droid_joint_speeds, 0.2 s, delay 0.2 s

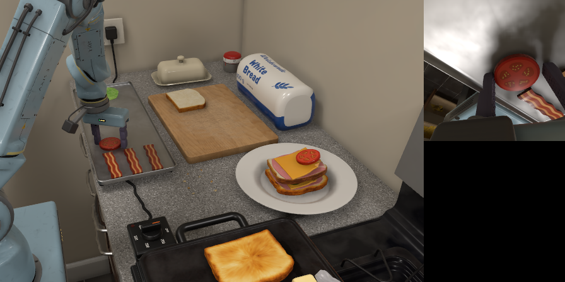R joints -15 30 45 126 -47 43 18, 309 307 30, 1 1 -100, 84 -54 0, 58. Torso joints 525. Base. Camera 226 -695 626, 30 80 -52, 94 -35 1

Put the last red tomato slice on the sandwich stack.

[0.00, 0.00, 0.00, 0.00, 0.00, 0.00, 0.00, 0.32, 0.000, 0.000, 0.000, 0.00]
